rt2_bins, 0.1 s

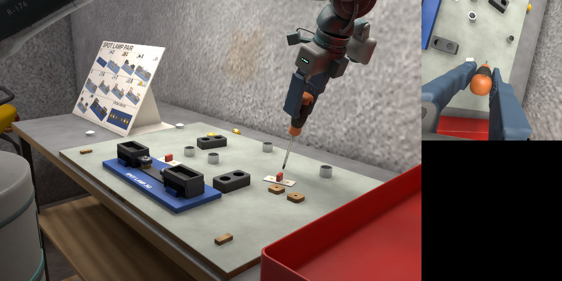R 642 -344 175, 13 39 -91, 99 -8 11, 31. Base. Camera -69 -811 362, 65 70 -30, 73 -68 0

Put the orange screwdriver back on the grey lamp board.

0 128 120 123 124 128 128 179 128 128 128
